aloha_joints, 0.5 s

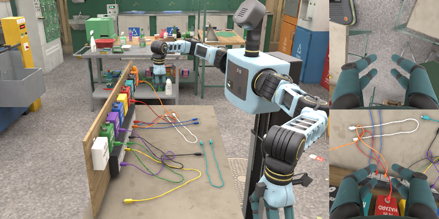R joints 101 80 -90 119 -84 98 130, 401 -328 1117, 2 0 -100, 0 100 0, 30, tips 18 -23 131, 19 24 131, -19 23 131, -19 -24 131. L joints 111 82 -101 48 -94 98 55, 371 700 1115, 2 0 -100, 0 100 0, 30, tips 19 23 131, 19 -23 131, -19 -23 131, -19 23 131. Torso joints 784. Base. Camera 743 1165 1657, -22 -89 -40, -97 25 -1
[1.933, 1.430, -1.757, 0.836, -1.636, 1.713, 0.966, 0.27, 0.019, 0.023, 0.131, 0.019, -0.023, 0.131, -0.019, -0.023, 0.131, -0.019, 0.023, 0.131, 1.762, 1.391, -1.565, 2.076, -1.463, 1.705, 2.266, 0.27, 0.018, -0.023, 0.131, 0.019, 0.024, 0.131, -0.019, 0.023, 0.131, -0.019, -0.024, 0.131, 0.784, 0.000, 0.000, 0.000]

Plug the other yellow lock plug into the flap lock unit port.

[1.939, 1.439, -1.755, 0.855, -1.642, 1.718, 0.975, 0.26, 0.019, 0.023, 0.131, 0.019, -0.023, 0.131, -0.019, -0.023, 0.131, -0.019, 0.024, 0.131, 1.762, 1.401, -1.565, 2.080, -1.462, 1.704, 2.261, 0.27, 0.018, -0.023, 0.131, 0.019, 0.024, 0.131, -0.019, 0.023, 0.131, -0.019, -0.023, 0.131, 0.784, -0.004, -0.051, -0.183]
